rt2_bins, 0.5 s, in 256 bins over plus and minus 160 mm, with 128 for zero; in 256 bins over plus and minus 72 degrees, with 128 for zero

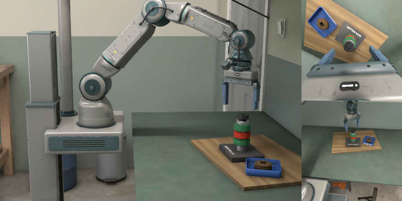R 589 -248 205, 1 -1 -100, -69 72 -1, 110. Base. Camera 193 -1747 549, 5 98 -22, 100 -5 0

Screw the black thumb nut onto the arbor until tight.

0 86 148 132 128 128 145 0 128 128 128
